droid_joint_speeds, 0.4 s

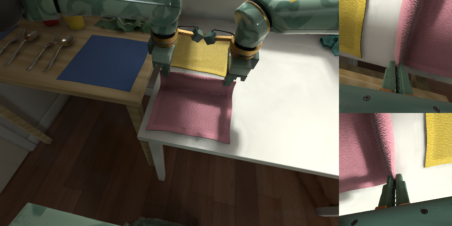R joints 122 18 -118 85 -101 78 -50, 606 -92 68, 11 -1 -99, 99 0 11, 4. L joints 115 22 -108 84 119 -88 -3, 609 106 69, 10 1 -99, -99 0 -10, 4. Torso joints 172. Base. Head 12 57. Camera 215 14 448, 53 11 -84, 20 -98 0

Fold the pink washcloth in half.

[0.27, 0.21, -0.04, 0.85, -0.48, -0.14, 0.83, 1.00, 0.24, 0.24, -0.08, 0.86, -0.46, 0.12, 0.66, 1.00, -0.001, 0.000, 0.000, 0.000, 0.00, 0.00]
